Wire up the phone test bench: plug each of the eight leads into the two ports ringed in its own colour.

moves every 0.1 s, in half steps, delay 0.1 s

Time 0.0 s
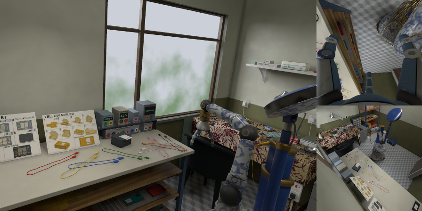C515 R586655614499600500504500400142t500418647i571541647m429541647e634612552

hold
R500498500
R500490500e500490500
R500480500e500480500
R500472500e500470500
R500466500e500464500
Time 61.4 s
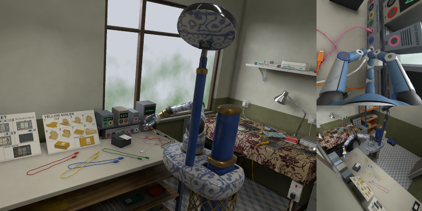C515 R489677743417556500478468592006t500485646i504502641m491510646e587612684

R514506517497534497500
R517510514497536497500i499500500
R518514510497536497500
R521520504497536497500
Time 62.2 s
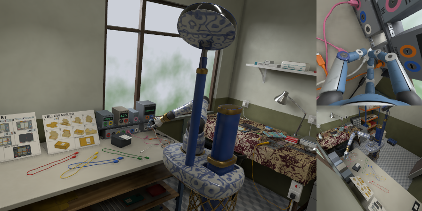C515 R498684748429559539528473592007t500485646i505503642m491510645e594603681

R527532496497534500500
R524528501496532499500m509487493
R509526514497526497500
R490522527499518499500
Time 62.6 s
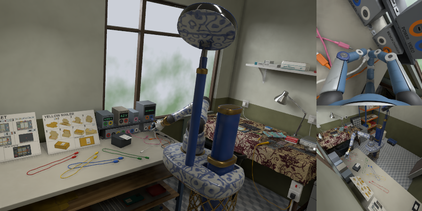C515 R504691748440560553549475583007t500485646i505503642m491510645e596604681

R475516537i498499499m509486492
R472510540500504500500t500511495i496498498m511485491
R475506534t499513494i495497497m513484489
R479502527i494497497
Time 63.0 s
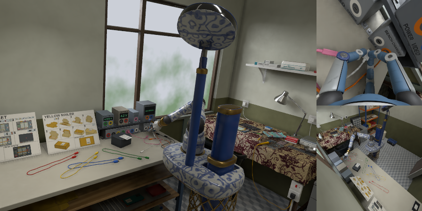C515 R499694756444561556554476580006t500485646i504502642m491510645e588607683

R489502514t499512495i498499499m511485491
R496500504t499510496i501501501m509487493
Rt499510495
hold
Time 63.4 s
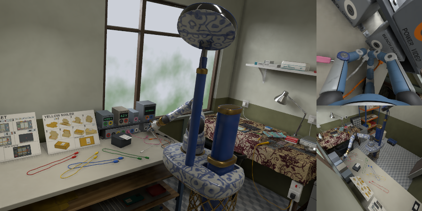C515 R497694759444561556554475580007t500484647i504502642m491509645e583608684

hold
R499500501504500501500
R497500506508502506500
R496500510511504508500
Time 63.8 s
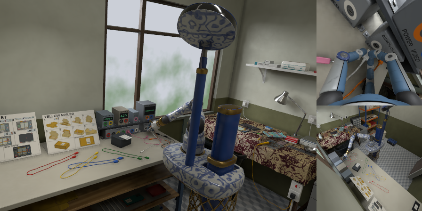C515 R496695759444559558555474580007t500484646i505503643m491509645e584609684

R494498511513504510500
R496498510513504510500t500511495i496498497m509491494
R497498506510504507500
R499498504
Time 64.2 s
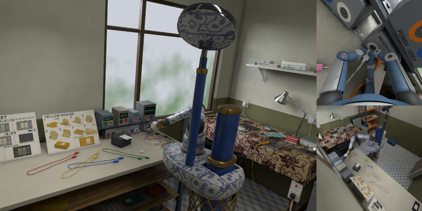C515 R495694761442550564559471576007t500485646i505502642m491510645e589619685

R499500501503500503500
hold
hold
hold
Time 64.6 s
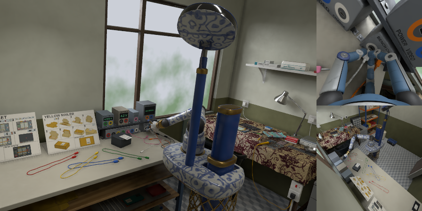C515 R495694762442548565560471575006t500485646i504502642m491510645e591622685

R499502504
R497504508499498499500
R496504510
R494500508
R496498507
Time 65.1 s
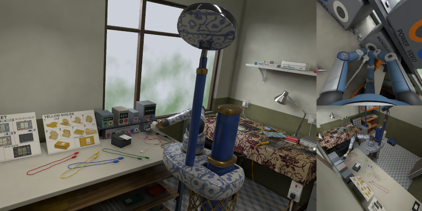C515 R495695763441549565559471575006t500485646i504502642m491510645e589622685

R494500508t500512495i495497498m511489493
R494500508t500513494i494497497m513488492
R494500508t500515493i493496496m514487491
Ri493496495m515488490
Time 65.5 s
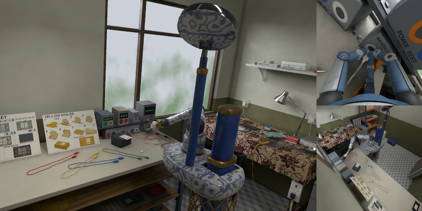C515 R494694763441549564559471576006t500485647i503502641m491510645e589622685

R494502508
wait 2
R496502507
R499502504
R500500500
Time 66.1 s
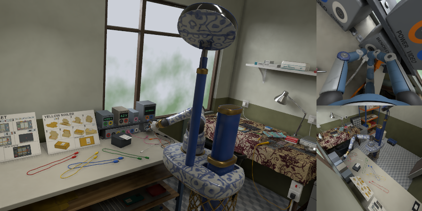C515 R494694763441549564559471576005t500485646i503501641m491509645e589622685

R503500497
R504500496
R506500494t500512494i495497497m511488492
R506500494t500510495i497499499m509489494
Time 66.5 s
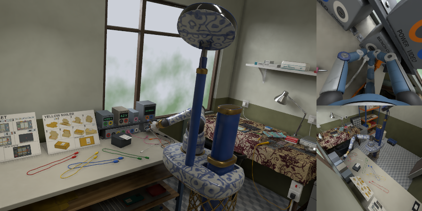C515 R495695763441549565559471575005t500486646i503501641m491511645e590622685

hold
hold
R500498497
hold
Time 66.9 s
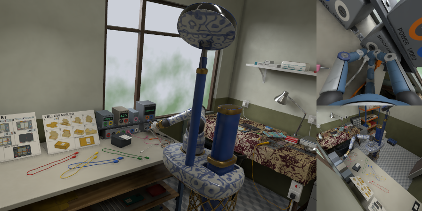C515 R496695762441549565559471575006t500486646i504502642m491511646e591622685

hold
R500500500
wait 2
R499500499504502504500
R499500499507504507500
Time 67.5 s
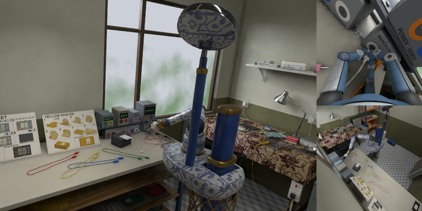C515 R496695762441549565559471575006t500486646i504502642m491511646e591622685

R499500499507506507500
R499498499507506507500
hold
hold
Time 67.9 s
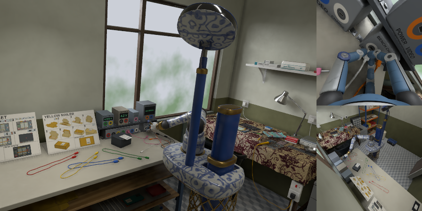C515 R495694761442543569563470572006t500486646i503502642m491511646e594628684

hold
R499500501501502501500
R496500504503504503500
R494500506501504501500
